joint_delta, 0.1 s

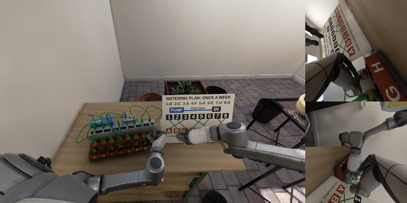R joints 65 47 -98 103 -14 18 16, 519 44 160, 43 61 -66, -73 67 14, 15, tips 15 29 135, 16 73 136, 7 47 80, -11 44 71. L joints 4 24 -54 104 -63 -76 14, 516 211 89, 51 81 -28, -85 52 -6, 0, tips 18 -38 122, 20 -60 123, 7 -48 68, -11 -47 60. Torso joints 809. Base. Head 24 42. Camera 129 33 715, 68 30 -67, 41 -91 0

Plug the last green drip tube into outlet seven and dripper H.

R501501500502500499501501t500499499i500500500m500500500r500500500 L500501501501502500499501t500501500i499499500m500500500r500500500 B500500500 E500500
